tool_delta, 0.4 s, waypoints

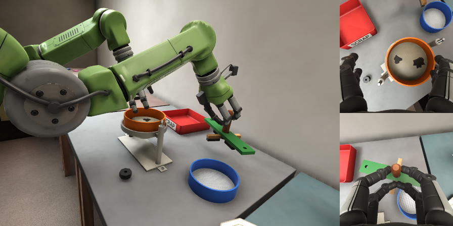R 189 187 513, 52 80 30, 50 -1 -86, 15, tips 19 -16 146, 18 15 146, -18 6 142, -18 -5 143. L -67 183 597, 46 89 2, 1 2 -100, 126, tips 18 86 140, 18 -86 140, -18 -85 140, -18 86 140. Base. Camera 355, 4 34 94, 99 -11 0

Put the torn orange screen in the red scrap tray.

R510547592491503511485t500518492i500473487m500485492r500515492 L491538533495497505500t500501500i500500500m500499499r500500500 B500500500
